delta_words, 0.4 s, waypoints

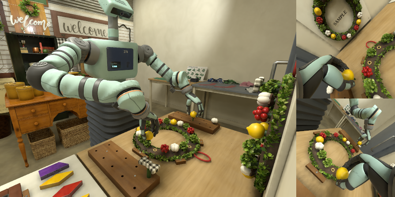R 5 279 479, 0 100 0, 70 0 71, 30, tips 12 17 105, 18 60 106, 3 59 105. L 238 278 690, 0 100 0, -77 0 64, 29, tips 13 -19 104, 18 -60 105, 3 -61 105. Base. Camera 396, 0 27 96, 100 0 0

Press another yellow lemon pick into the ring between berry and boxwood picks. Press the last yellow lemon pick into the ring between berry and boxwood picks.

R right 25 down 27 away 36 tipaway 0 close 15t501515497i499490498m501496499 L left 17 down 24 near 74 tipaway 0 close 15t501480494i499513497m500507498 B500500500
